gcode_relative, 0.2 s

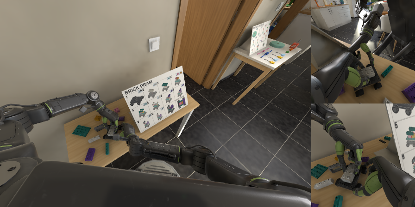R 310 264 791, -1 73 -69, 100 1 0, 53, tips 17 0 124, 16 92 126, 6 44 65, -11 42 58, -22 41 53. L 310 302 816, -53 0 -85, -2 100 1, 15, tips 15 -25 124, 15 -66 125, 7 -45 62, -10 -42 56, -22 -41 51. Base. Camera 94 9 1423, 59 7 -81, 11 -99 0

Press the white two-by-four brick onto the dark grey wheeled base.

T1 G91 G1 X0.0 Y0.0 Z0.0 A0.0 B0.0 C0.0 S38.4
T2 G91 G1 X-0.3 Y1.6 Z0.4 A0.0 B0.0 C0.0 S0.0
T2 M100 (thumb) 1.1 -7.5 -3.8
T2 M100 (index) 0.9 8.6 -5.0
T2 M100 (middle) 0.0 0.1 1.0
